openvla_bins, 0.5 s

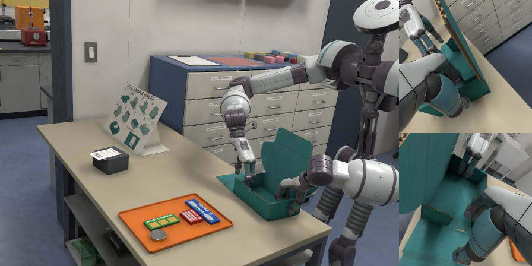R 183 186 1615, -12 90 42, 31 43 -85, 80, tips 21 8 153, 30 108 155, 6 108 154. L 341 291 1446, -9 94 33, 52 33 -79, 3, tips 20 -50 151, 28 -72 153, 5 -74 153. Base. Camera 759, 9 -94 -33

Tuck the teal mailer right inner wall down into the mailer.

123 115 145 128 128 128 172 128 128 128 128 128 128 127 128 128 128 128 128 128 128 128 0 128 128 128 128 128 128 128 128 128 128 128 128
